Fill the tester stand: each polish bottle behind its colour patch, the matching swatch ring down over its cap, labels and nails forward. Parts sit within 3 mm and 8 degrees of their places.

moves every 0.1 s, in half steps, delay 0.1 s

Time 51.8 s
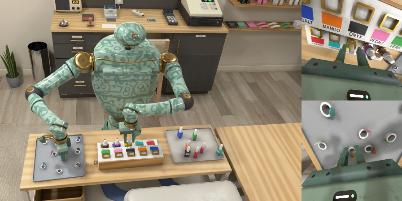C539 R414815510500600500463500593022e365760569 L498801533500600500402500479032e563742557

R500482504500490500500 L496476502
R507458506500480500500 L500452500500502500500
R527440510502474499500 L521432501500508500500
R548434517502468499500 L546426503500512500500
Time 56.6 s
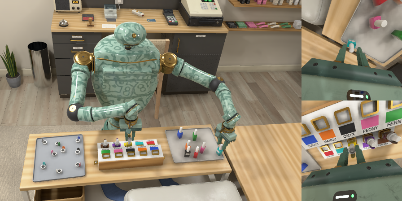C539 R499798532500600500401500487022e425762541 L625802535500600500453500588032e615747609

R496520502 L496500502
R496510502
hold
hold
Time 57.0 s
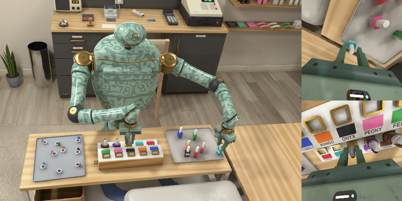C539 R499803532500600500401500487022e424766543 L625803535500600500453500588032e615748609

R496500502500500500512 L495498503500502500468
hold
hold
hold
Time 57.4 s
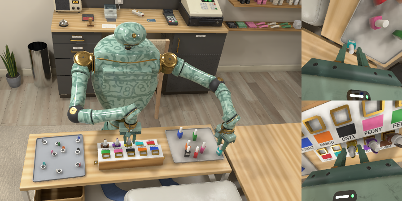C539 R499803532500600500401500487034e424766543 L625803535500600500454499589032e615748609

hold
hold
hold
hold
R497498504 L496494502
